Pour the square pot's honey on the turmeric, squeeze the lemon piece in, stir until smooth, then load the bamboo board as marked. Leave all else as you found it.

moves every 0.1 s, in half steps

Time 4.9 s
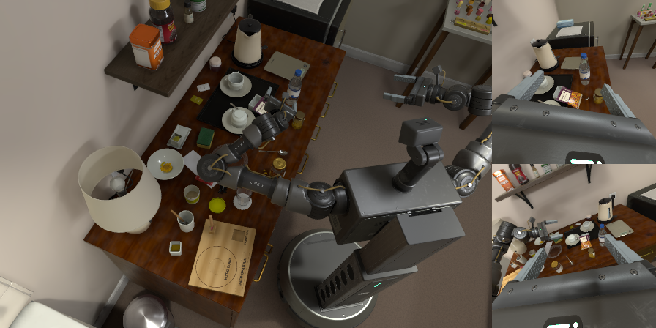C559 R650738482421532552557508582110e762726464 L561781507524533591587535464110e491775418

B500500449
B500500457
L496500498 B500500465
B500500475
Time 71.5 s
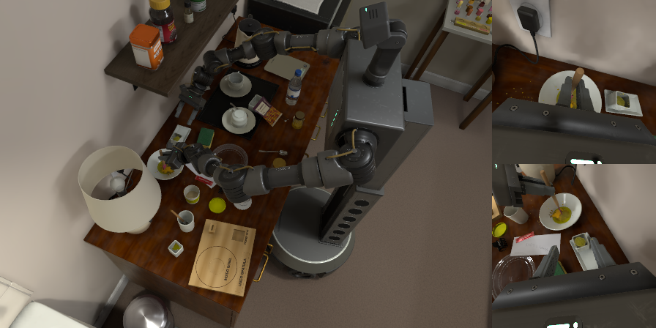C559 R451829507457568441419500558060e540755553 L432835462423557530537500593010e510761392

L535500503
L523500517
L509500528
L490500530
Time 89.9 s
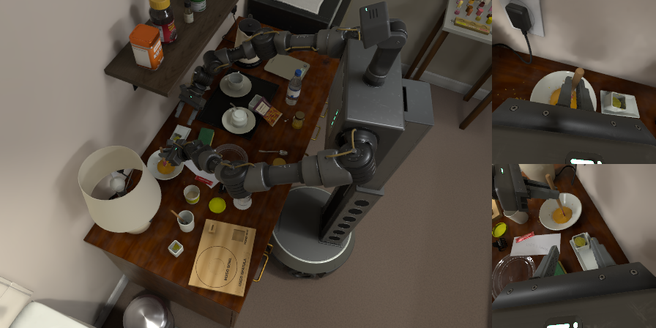C559 R451829507457568441419500558060e540755553 L430835468424557531537500593010e512763397

L478498497
L486498495
L495498496
hold
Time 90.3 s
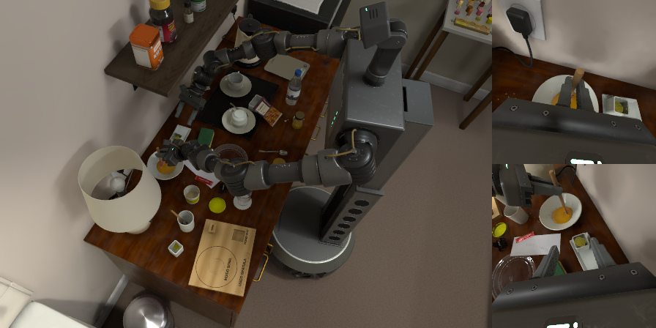C559 R451829507457568441419500558060e540755553 L427835467424557530537500593010e512763399

hold
hold
hold
hold
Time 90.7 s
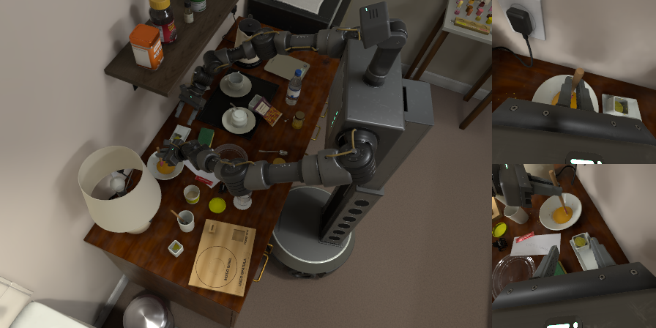C559 R451829507457568441419500558060e540755553 L427835467423557530537500593010e512763399

hold
hold
hold
hold
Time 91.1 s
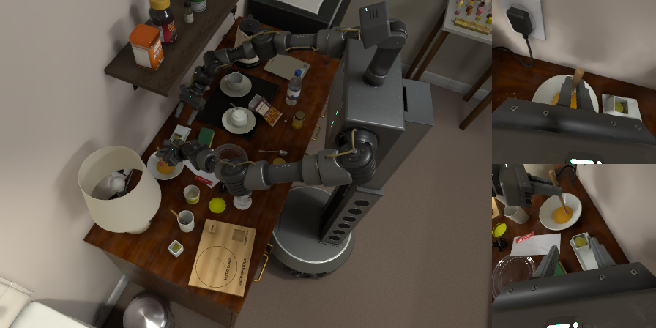C559 R451829507457568441419500558060e540755553 L427835467423557530537500593010e512763399

hold
hold
hold
hold
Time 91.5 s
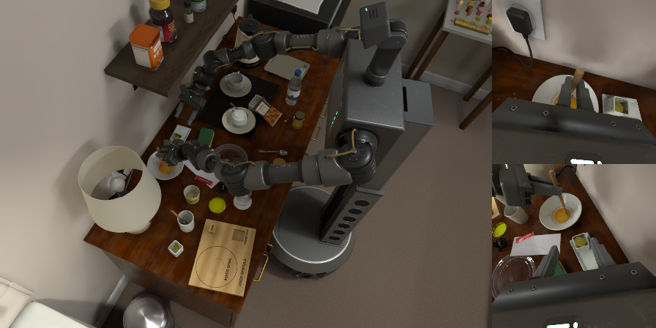C559 R451829507457568441419500558060e540755553 L427835467423557530537500593010e512763399

hold
hold
L503500488
L509498475
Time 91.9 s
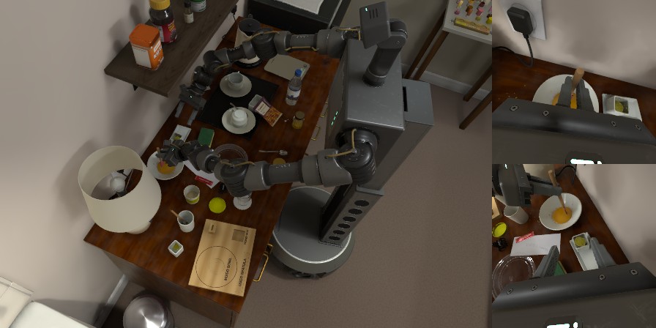C559 R451829507457568441419500558060e540755553 L428835466423557530537500593010e512763399

L520498470
L530498477e493490458
L537500492
L535500506
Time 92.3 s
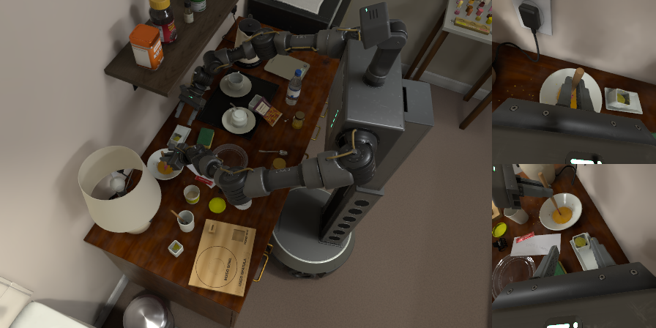C559 R451829507457568441419500558060e540755553 L433835462423557531537500593010e510762391

L525500519
L511500527
L490500530
L474500525
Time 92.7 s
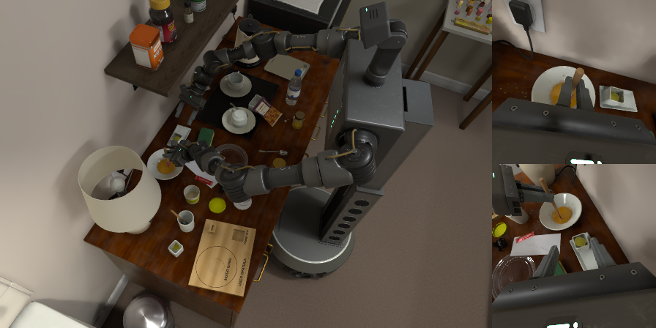C559 R451829507457568441419500558060e540755553 L434835467423557530537500593010e511762393

L464500515
L464498502
L472498486
L483498478
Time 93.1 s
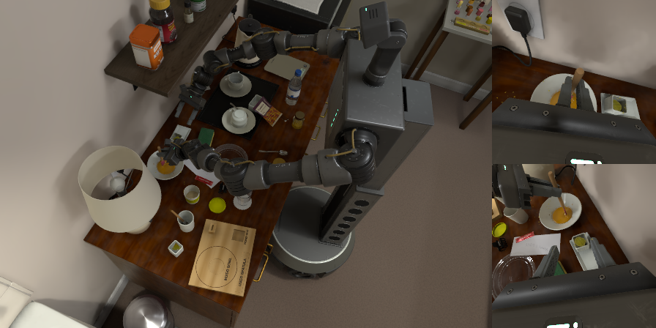C559 R451829507457568441419500558060e540755553 L428835467424557530537500593010e511762399

L502500470
L518500471
L530500477
L537498489
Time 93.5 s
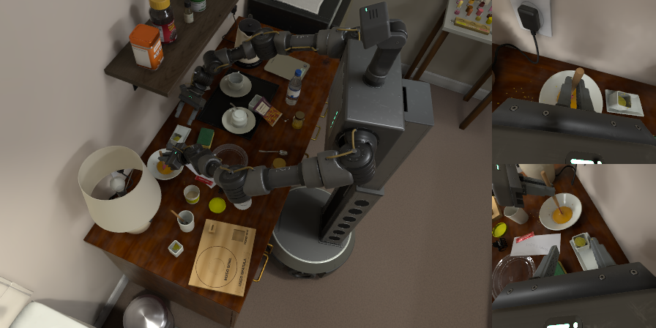C559 R451829507457568441419500558060e540755553 L432835462423557530537500593010e511762392

L535498506
L526500518
L508500530
L490500530
